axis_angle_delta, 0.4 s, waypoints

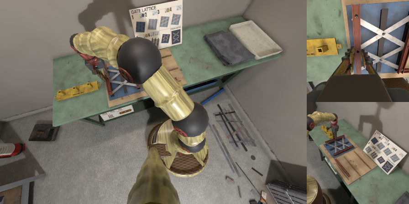R 483 507 81, 2 -1 -100, 25 -97 1, 22. Base. Camera 32 195 710, 36 -3 -93, -6 -100 1

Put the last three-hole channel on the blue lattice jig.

position: -0.1 0.0 -0.2; rotation: 0.01 0.11 0.99 1.1; gripper: 1.6
base: 0.0 0.0 0.0
